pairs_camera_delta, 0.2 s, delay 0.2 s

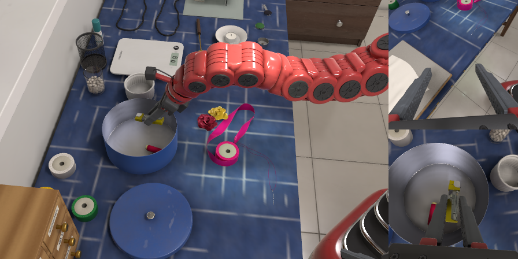R -115 -33 1104, -53 40 75, 28 -75 60, 20. L 273 273 824, -48 -6 87, 79 -46 41, 80. Camera 944, 3 -62 -79

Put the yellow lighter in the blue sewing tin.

R: position x=+0 y=+32 z=+38 rotation rx=-0.1 ry=-0.2 rz=+0.1 grip=-20 | L: position x=+0 y=+0 z=+0 rotation rx=+0.0 ry=-0.1 rz=+0.1
